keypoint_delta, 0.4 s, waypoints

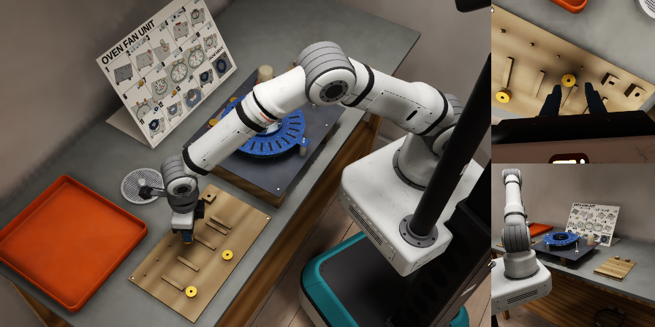R -139 1113 661, 1 100 0, 5 0 100, 38. Base. Camera 1170, 0 79 61, 100 0 0

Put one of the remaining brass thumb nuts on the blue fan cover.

R495509493498500500499500500 B500500500
